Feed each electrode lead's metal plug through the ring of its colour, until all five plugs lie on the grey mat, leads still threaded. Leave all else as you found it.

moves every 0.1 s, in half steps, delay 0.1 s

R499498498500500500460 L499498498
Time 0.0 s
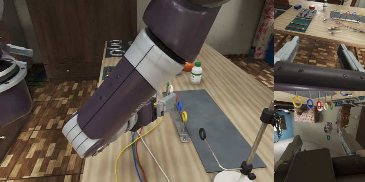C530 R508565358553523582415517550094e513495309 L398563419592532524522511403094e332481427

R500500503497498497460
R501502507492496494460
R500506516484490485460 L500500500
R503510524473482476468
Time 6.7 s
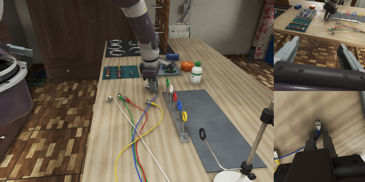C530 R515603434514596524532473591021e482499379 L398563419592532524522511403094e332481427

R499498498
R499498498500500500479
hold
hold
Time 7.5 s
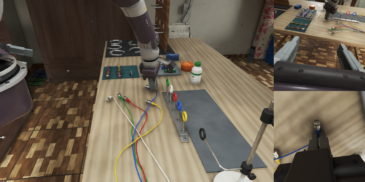C530 R514603435514596524532473591008e482498379 L398563419592532524522511403094e332481427

R500472497506510500500
R498448494507522502500
R500428497511528504500
R500448497508520503500
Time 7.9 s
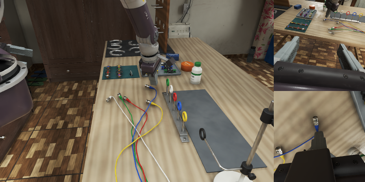C530 R514595434516595527542469585000e482492378 L398563419592532524522511403094e332481427

R500480494
hold
R502498499
R500498497500500500521
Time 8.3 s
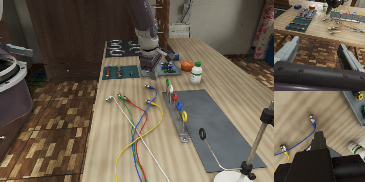C530 R514591434517595528547467582000e481486377 L398563419592532524522511403094e332481427

R499506498496498501500
R500518500490494504500
R500540503480490510500
R501556504472486514500
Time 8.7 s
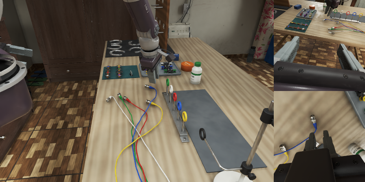C530 R514594434514596523545473585021e481489378 L398563419592532524522511403094e332481427

R501552502476490513500
R499538498484496509500
R499518496493498504500
R499506496498500501500
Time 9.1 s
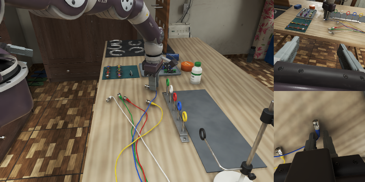C530 R514604435505600508542491590021e482510379 L398563419592532524522511403094e332481427

hold
R500500497500500500500
hold
hold
